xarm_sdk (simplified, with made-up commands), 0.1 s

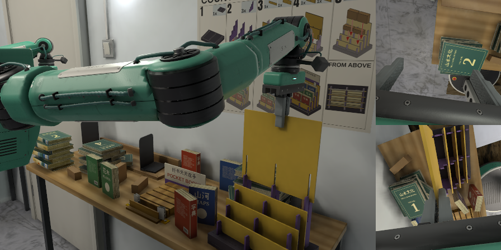R 536 -609 1112, 0 1 -100, -100 8 0, 3. L 442 490 1096, 1 0 -100, 0 -100 0, 110. Base. Camera -147 -945 1283, 70 67 -24, 69 -73 -1
right.set_servo_cartesian([536.4, -609.0, 1112.0, 179.8, 0.7, -94.5])
right.set_gripper_position(20)
left.set_servo_cartesian([442.0, 490.1, 1096.3, 179.9, -0.6, 0.0])
left.set_gripper_position(850)
base.move(0.0, 0.0, 0.0)

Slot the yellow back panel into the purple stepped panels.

right.set_servo_cartesian([536.1, -608.6, 1087.5, 179.8, 0.8, -94.4])
right.set_gripper_position(2)
left.set_servo_cartesian([442.2, 490.2, 1096.1, 180.0, -0.5, 0.0])
base.move(0.1, -0.1, 0.0)
